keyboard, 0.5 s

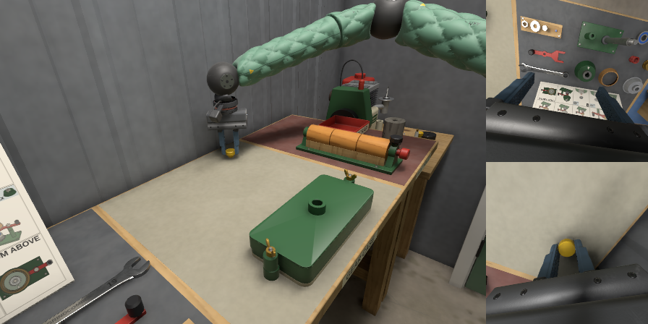R -62 338 760, 0 100 0, -100 0 5, 28. L -270 91 143, 0 100 0, -71 0 -70, 110. Camera 366, -3 45 89, 100 7 0

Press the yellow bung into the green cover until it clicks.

R> d14 r59 s25 x28
